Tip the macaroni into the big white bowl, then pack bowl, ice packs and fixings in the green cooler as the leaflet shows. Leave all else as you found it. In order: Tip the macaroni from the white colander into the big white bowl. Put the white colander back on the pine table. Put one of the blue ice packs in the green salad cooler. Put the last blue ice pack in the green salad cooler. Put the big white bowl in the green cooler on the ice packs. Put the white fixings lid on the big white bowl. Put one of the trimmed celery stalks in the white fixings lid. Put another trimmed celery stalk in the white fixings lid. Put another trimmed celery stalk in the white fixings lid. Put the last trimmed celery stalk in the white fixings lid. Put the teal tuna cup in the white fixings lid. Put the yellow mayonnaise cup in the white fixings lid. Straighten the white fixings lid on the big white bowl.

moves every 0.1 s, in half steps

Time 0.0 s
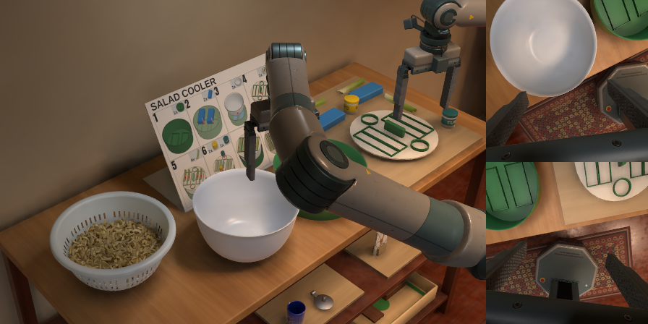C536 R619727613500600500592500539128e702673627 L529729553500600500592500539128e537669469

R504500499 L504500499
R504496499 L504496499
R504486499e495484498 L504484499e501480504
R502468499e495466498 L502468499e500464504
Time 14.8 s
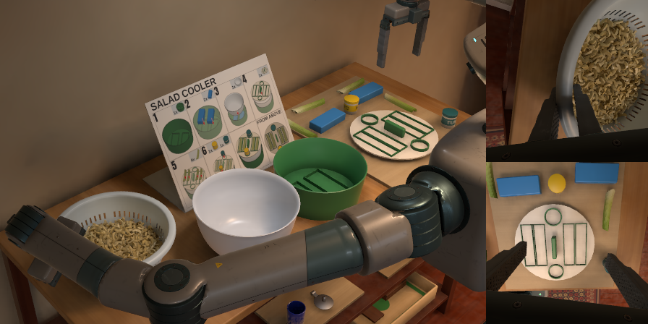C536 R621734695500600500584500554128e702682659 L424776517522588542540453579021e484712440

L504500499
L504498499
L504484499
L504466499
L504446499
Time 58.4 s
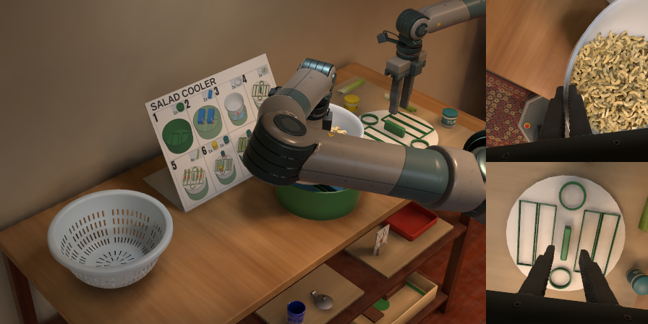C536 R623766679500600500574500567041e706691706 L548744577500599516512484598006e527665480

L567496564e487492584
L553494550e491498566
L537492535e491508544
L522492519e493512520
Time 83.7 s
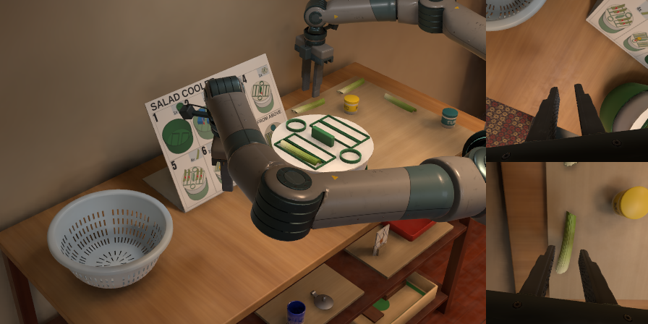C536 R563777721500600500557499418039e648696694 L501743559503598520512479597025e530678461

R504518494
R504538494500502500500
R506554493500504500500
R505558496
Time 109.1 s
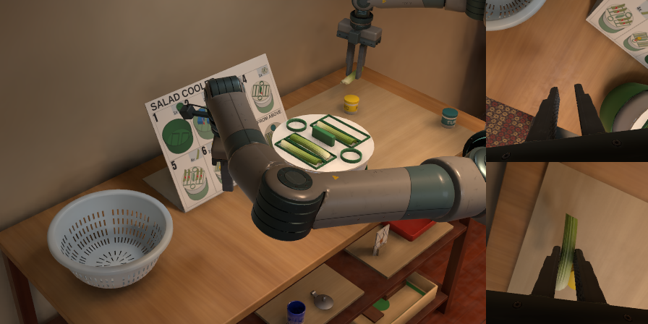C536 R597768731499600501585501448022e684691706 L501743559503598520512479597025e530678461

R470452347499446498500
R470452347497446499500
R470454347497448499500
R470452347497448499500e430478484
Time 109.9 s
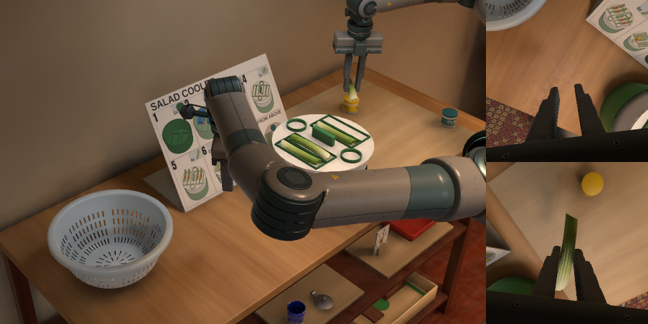C536 R587751680499600502600500509022e672680702 L501743559503598520512480597025e530678461

R470454347497448499500
R470456347499448498500
R470458347499448498500e392480451
R472460352497448499500e397480447
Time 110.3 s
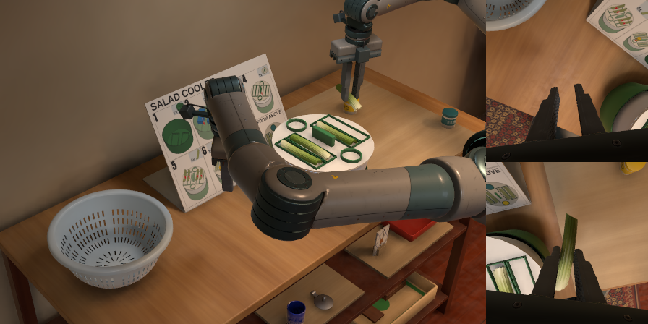C536 R581743654500600501592500540022e657674695 L501743559503598520512480597025e530678461

R474466364498450501500
R480488386498456501500
R484514412500466500500
R491532441499476498500
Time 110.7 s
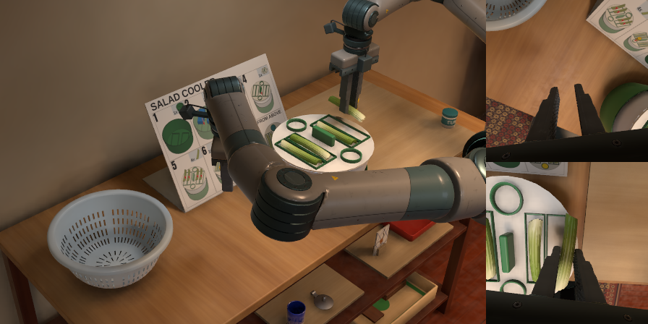C536 R577740634500600501578499563022e644671687 L501743559503598520512479597025e530678461

R495536463498482501500
R499526481
hold
hold
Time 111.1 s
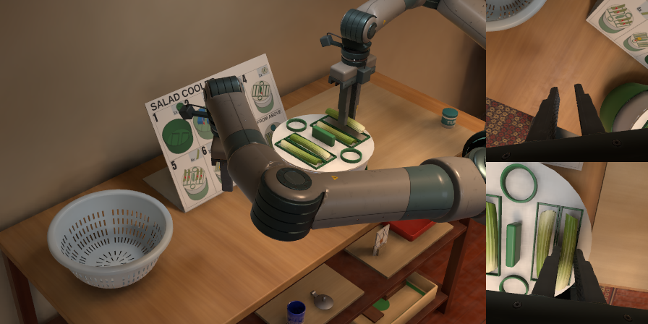C536 R576745629500600501573500569022e640674686 L501743559503598520512479597025e530678461

hold
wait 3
R504502499
hold
hold
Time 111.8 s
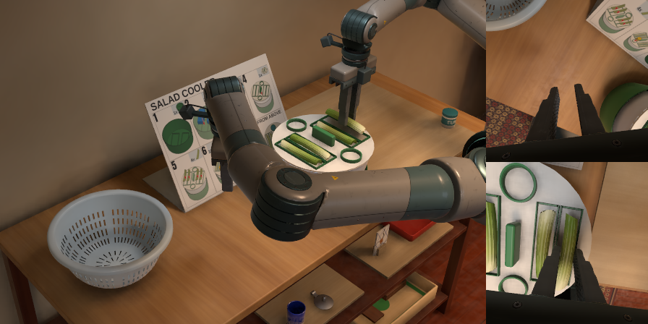C536 R577745629499600500573500569022e641674686 L501743559503598520512479597025e530678461

hold
R501508497500498500500
R499516498500496500500
R499522498
R501520497
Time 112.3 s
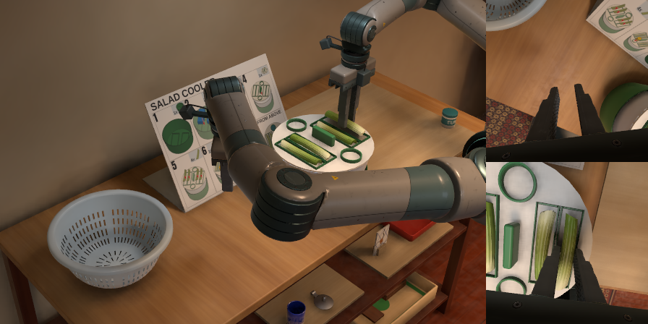C536 R576747630500600500571500570022e640675686 L501743559503598520512479597025e530678461

R503514497
hold
hold
hold
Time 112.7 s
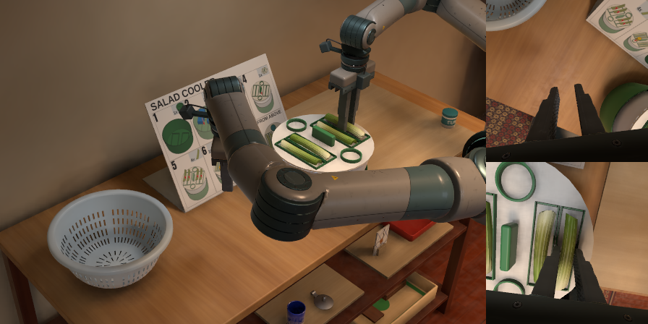C536 R577749629499600500571500570022e640676687 L501743559503598520512479597025e530678461

R501500497500500500508
hold
R501496497
R501480497
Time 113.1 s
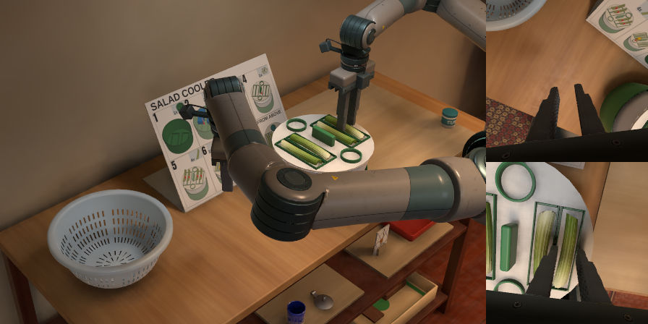C536 R576749630500600500571500570030e640676687 L501743559503598520512479597025e530678461

R506460500500500500533
R530454518e526484512
R562462541
R593488565
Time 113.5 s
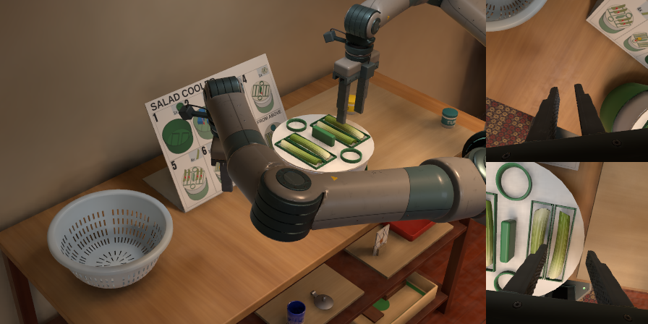C536 R580742633499600500571500570063e645672689 L501743559503598520512479597025e530678461

R614512581500502500500
R623530588e627542563
R626536589e635548558
R626538589501502497500e638548548
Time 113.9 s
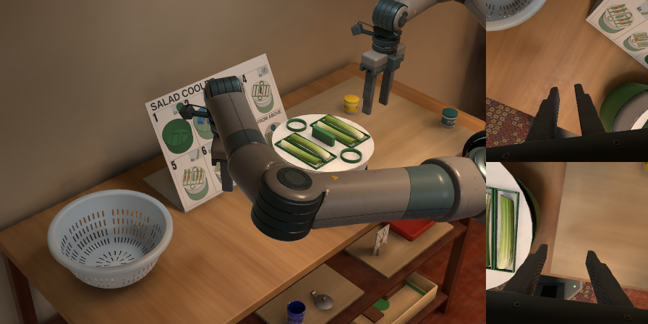C536 R600745648499600500572501570063e669676700 L501743559503598520512479597025e530678461

R626538589e641554539
R626540589e645554529
R623540588e648552517
R623540588e650548506
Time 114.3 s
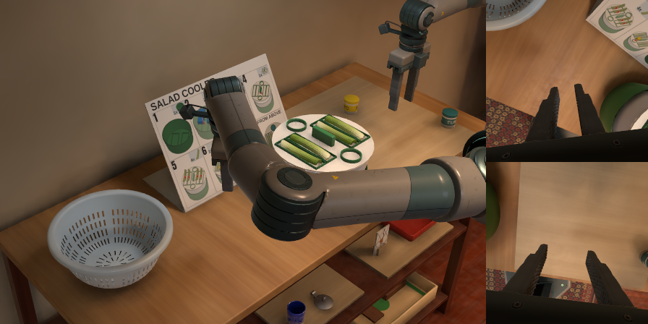C536 R622752664499600500572500569063e698684706 L501743559503598520512479597025e530678461

R625538588501502497500
R626538589
R626538589
R622538586
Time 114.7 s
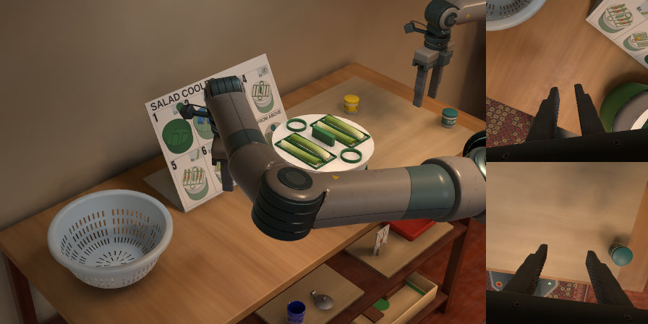C536 R643759680500600500573500569063e728693703 L501742559503598520512479597025e530678461

R617536584502502499500
R605534576
R591528566
R573522552
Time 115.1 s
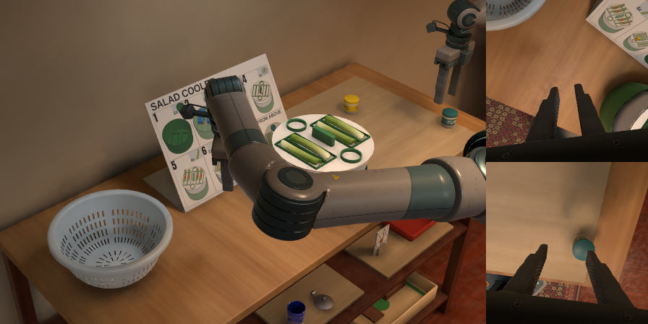C536 R662765694500600500573500568063e750700694 L501742559503598520512479597025e530678461

R555516539
R534510523
hold
hold
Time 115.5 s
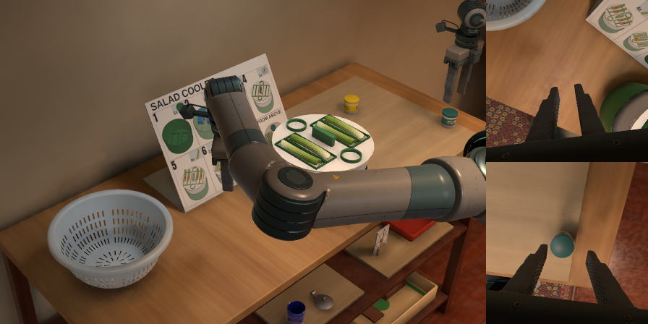C536 R669767700500600500573500568063e757701689 L501742559503598520512479597025e530678461

R501500497
hold
R500502496
R496512489498502501500
R493528481
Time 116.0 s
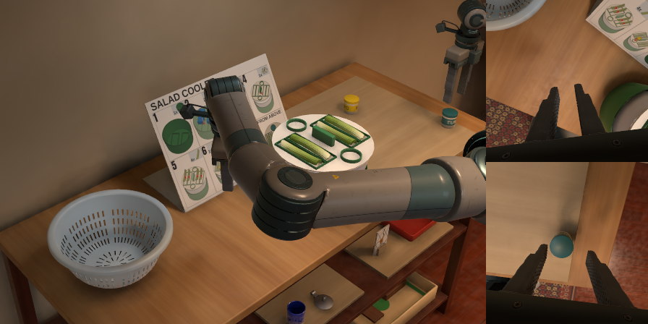C536 R669768699500600501574500568063e757701689 L501743559503598520512480597025e530678461

R493550481
R498564488
R500568494
R501562497
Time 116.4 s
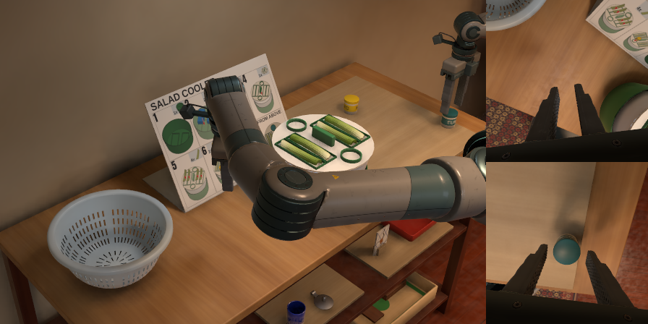C536 R668777698500600500574500567063e756702690 L501743559503598520512480597025e530678461

R501550497
R501538497
R503524497
R501512497500500500497
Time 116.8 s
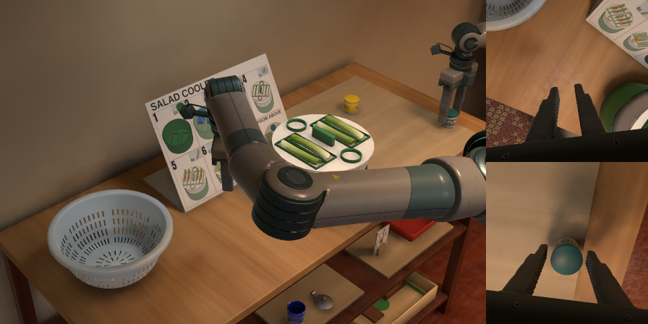C536 R668785698500600500574500567063e755703691 L501743559503598520512480597025e530678461

hold
R501500497500500500497
hold
R503500497500500500497
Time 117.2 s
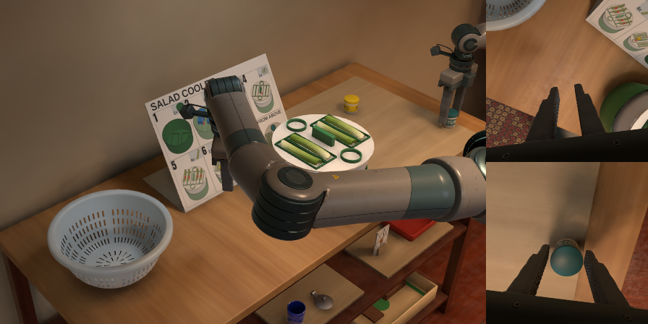C536 R668785697500600500574500567057e755703691 L501743559503598520512480597025e530678461

hold
R501500497500500500497
hold
R501500497502500499497
